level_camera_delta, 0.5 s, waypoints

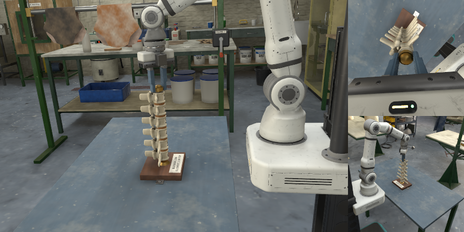R -66 255 1020, 0 100 0, 87 0 50, 30. Base. Camera 557, -2 33 94, 100 6 0

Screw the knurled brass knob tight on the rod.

R499500500501638500496 B500500500
